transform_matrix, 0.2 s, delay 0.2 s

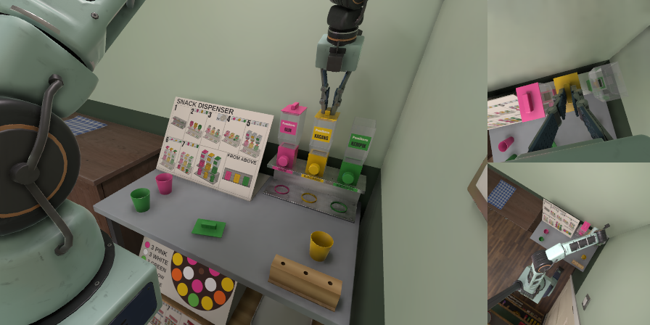R 686 -193 334, 35 0 -94, 0 -100 0, 13. Base. Camera -32 -270 506, 80 37 -48, 45 -89 5
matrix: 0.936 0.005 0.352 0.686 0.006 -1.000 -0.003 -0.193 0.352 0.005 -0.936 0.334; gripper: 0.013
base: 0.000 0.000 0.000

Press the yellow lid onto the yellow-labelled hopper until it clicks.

matrix: 0.939 0.004 0.344 0.686 0.005 -1.000 -0.003 -0.193 0.344 0.005 -0.939 0.317; gripper: 0.000
